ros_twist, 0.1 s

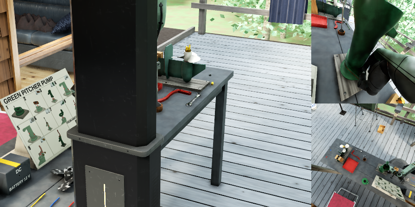R 399 345 858, 17 17 -97, 72 -69 0, 0, tips 22 41 129, 24 68 132, 8 52 89, -13 48 80. Base. Camera -1212 -683 1761, 82 42 -38, 46 -89 1

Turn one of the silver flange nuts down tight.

twist: {linear: {x: 0.001, y: -0.001, z: 0.003}, angular: {x: 0.00, y: 0.00, z: 0.00}}
gripper: {position: 0.000}
thumb: {thumb_x: -0.001, thumb_y: 0.026, thumb_z: -0.016}
index: {index_x: 0.003, index_y: -0.023, index_z: -0.008}
middle: {middle_x: 0.000, middle_y: 0.000, middle_z: -0.016}
ring: {ring_x: 0.000, ring_y: 0.000, ring_z: -0.016}
cmd_vel: {linear: {x: 0.000, y: 0.000}, angular: {z: 0.00}}
